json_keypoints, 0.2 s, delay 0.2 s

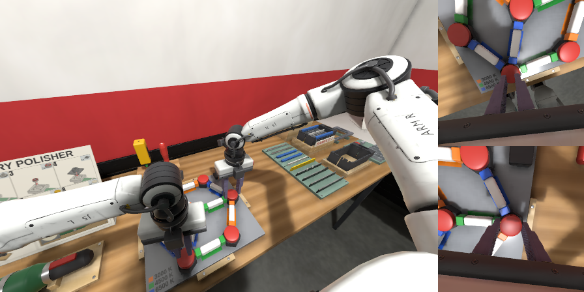R 470 -250 59, 0 0 -100, -7 -100 0, 47. L 339 -25 95, 0 0 -100, -23 -97 0, 18. Base. Head -26 34. Camera 149 -38 546, 74 -36 -56, -43 -90 0
{"right": {"points": [470.2, -250.3, 178.8, 472.2, -216.2, 58.9, 467.5, -283.4, 58.6]}, "left": {"points": [339.6, -25.4, 214.9, 335.1, -43.7, 94.9, 343.8, -7.0, 94.9]}, "base": [0.0, 0.0, 0.000], "head": [-0.449, 0.600]}

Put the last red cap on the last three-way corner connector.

{"right": {"points": [470.3, -250.5, 177.8, 472.6, -209.9, 58.0, 467.1, -289.8, 57.6]}, "left": {"points": [340.0, -25.6, 214.6, 335.3, -43.8, 94.6, 344.1, -7.1, 94.6]}}
